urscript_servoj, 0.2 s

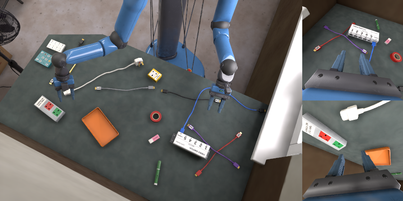R joints 71 20 91 26 -88 -74, 350 -701 906, 53 -19 -82, -6 96 -27, 52. L joints -16 5 109 11 -65 167, 592 32 936, 68 -37 -64, -48 -88 0, 43. Torso joints 674. Base. Camera 843 -351 2094, -30 7 -95, 23 97 0
servoj([1.2404, 0.3459, 1.5968, 0.4563, -1.5372, -1.2994]) # right
rq_move(115) # right
servoj([-0.2724, 0.0933, 1.9039, 0.1935, -1.1389, 2.9081]) # left
rq_move(138) # left
set_torso([0.674])
set_base([0.000, 0.000, 0.0000])

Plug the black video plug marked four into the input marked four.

servoj([1.3343, 0.3319, 1.5652, 0.4804, -1.4705, -1.2022]) # right
servoj([-0.1711, 0.0374, 1.9952, 0.2158, -1.1787, 2.8862]) # left
rq_move(134) # left
